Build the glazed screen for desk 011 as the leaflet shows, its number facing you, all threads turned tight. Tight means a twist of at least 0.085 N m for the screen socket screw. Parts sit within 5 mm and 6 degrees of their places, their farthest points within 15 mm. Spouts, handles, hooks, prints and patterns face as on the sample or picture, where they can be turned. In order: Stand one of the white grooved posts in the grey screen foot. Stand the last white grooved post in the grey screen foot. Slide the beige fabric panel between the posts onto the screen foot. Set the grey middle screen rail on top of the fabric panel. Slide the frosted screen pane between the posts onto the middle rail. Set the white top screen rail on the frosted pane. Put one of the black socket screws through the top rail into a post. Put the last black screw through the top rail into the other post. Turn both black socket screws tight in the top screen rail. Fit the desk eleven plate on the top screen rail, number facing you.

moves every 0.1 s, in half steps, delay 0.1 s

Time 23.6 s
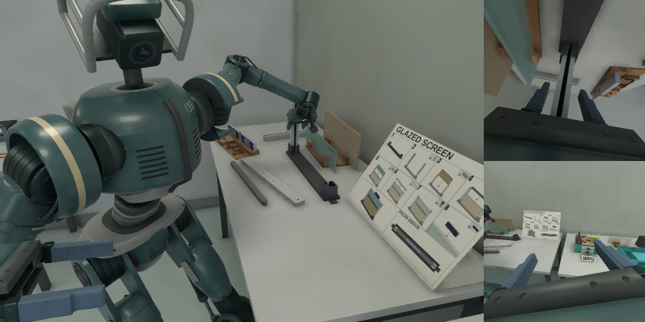C525 R456568324595515529531476408110e373618344 L553616579487571569401497484056e492545541

L469508456478516520500e476498503
L460514449471520525500e471494503
L453516443468522528500e468490502
L450516440468524528500e470492501
L447512439467526524500e468494500
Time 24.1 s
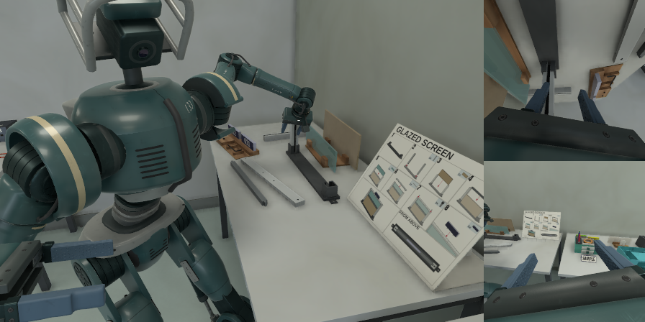C525 R456568324595515529531476408110e373618344 L544618566481581555403476502056e486544542

L447510438464524523500e463492500
L449508439465524521500e465492499
L454508445471522518500e470496499
L460506456476518514500e476500499
L472504468480512510500
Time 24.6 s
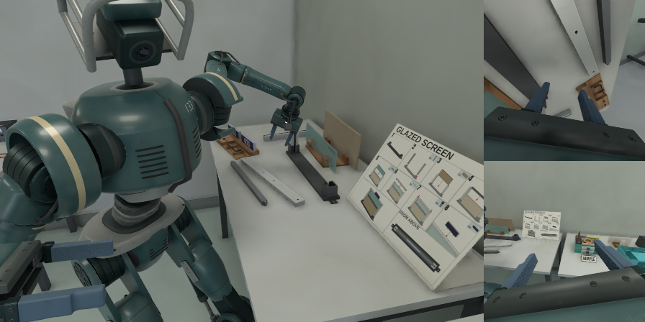C525 R456568324595515529531476408110e373618344 L531621550474590534414462534056e477542542

L486502482489508505500
hold
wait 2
L500500500
hold
B498502499
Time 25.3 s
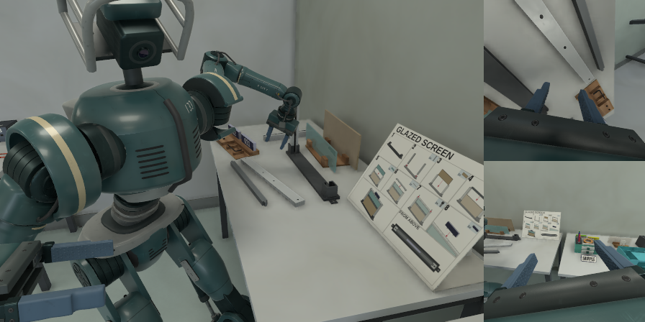C525 R456568324595515529531476408110e373618344 L527621545472592527418462542056e474542542

B494505499
B489508498
B485512496
B481516495
B477519495
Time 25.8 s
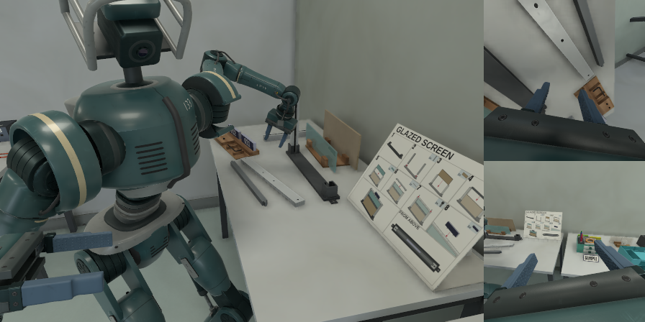C525 R453568330595515528531476408110e371618350 L526621551472592528418462543056e473542547

B473521494
B469524492
B466527492
B463530491
B460532491
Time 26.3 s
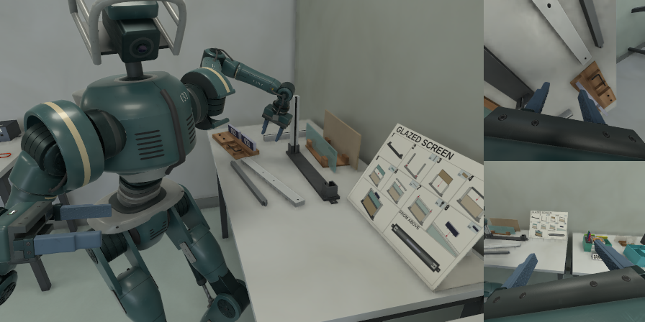C525 R445568350596515525528476407110e364618370 L524621568473592528419462545056e471541564

B458534490
B456536489
B455537489
B453538489
B452539489
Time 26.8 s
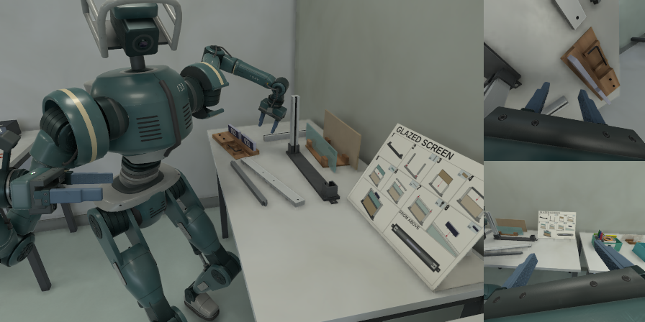C525 R435568379597515521524476406110e355618402 L522621595474592529421462548056e469542592

B451539488
B452539488
B452539488
B452539489
B453538489
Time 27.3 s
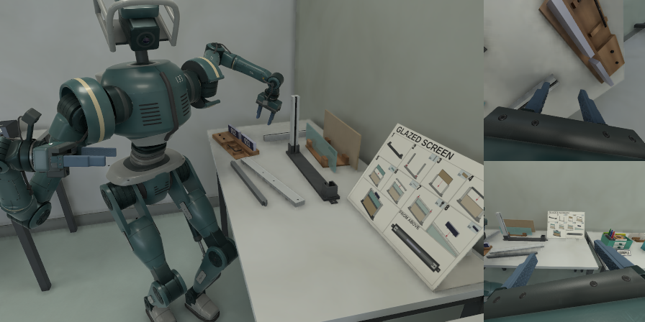C525 R425568409597515517521476405110e346618439 L521621620475592530423462552056e468542623

B455537489
B457535490
B459533490
B461531491
B464529491
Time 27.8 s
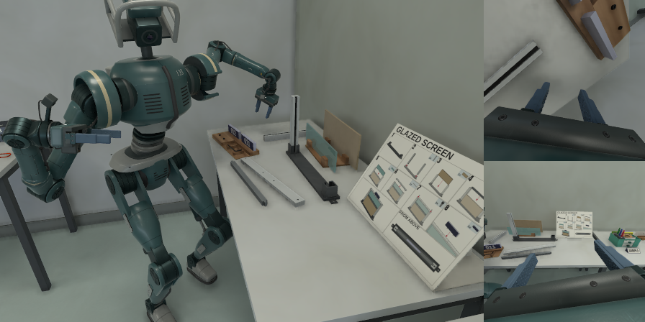C525 R417568440598515513517476404110e339618473 L521621647476592531425462555056e468542652

B467526492
B471524493
B475521494
B479517495
B482514496
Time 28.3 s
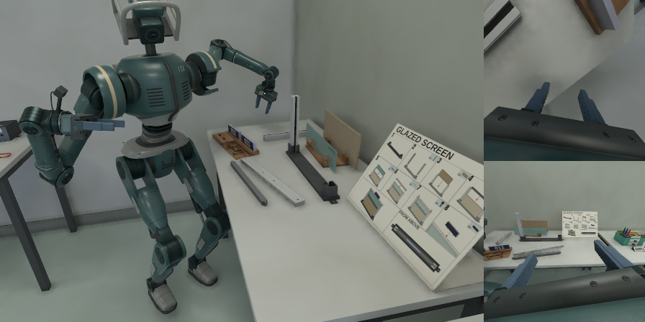C525 R411568464598515510514476404110e334618497 L522621668477592532427462557056e469542672

B486511497
B490508498
hold
hold
hold
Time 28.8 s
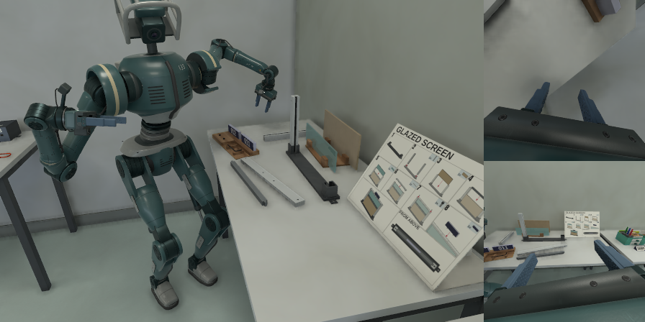C525 R410567471598515510513476404110e333618506 L522621674478592532428462558056e470542680

hold
hold
L517508478490508508500
L533514454479516517500
L547520440472522522500
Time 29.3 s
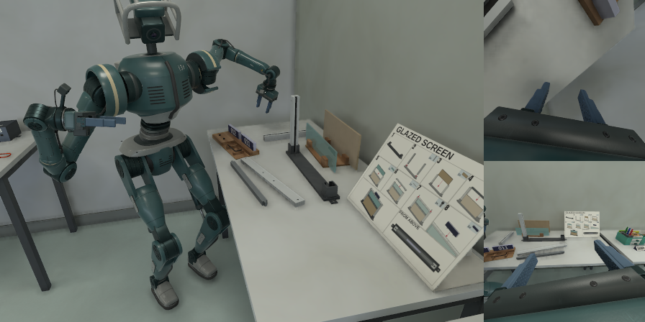C525 R410568470598515510513476404110e333618506 L524622670475592528432462562056e472542680

L550522432467526524500e579534483
L550520428462528524500e580542478
L549518428462528524500
L547516429463526521500
L543514431463526520500
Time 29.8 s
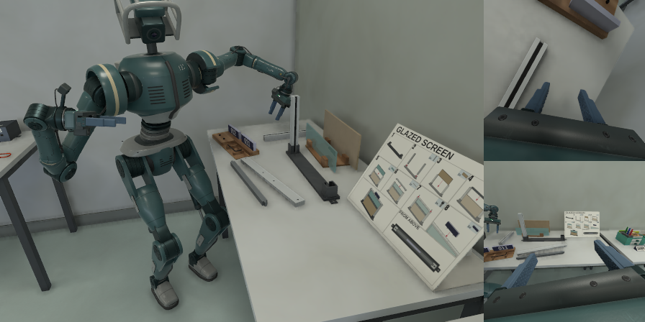C525 R410568470598515510513476404110e333618506 L538627652458590506458474587056e493551675

L541514436462524518500
L537518442464522517500
L528524456472516511500
L517526472483510505500
L506518489
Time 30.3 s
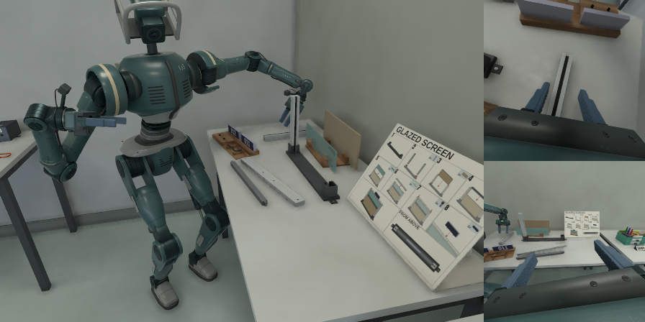C525 R410568470598515510513476404110e333618506 L547633637445582489477498597056e511556663

L503508497498502501500
hold
hold
L489522500
L483544500501502502500
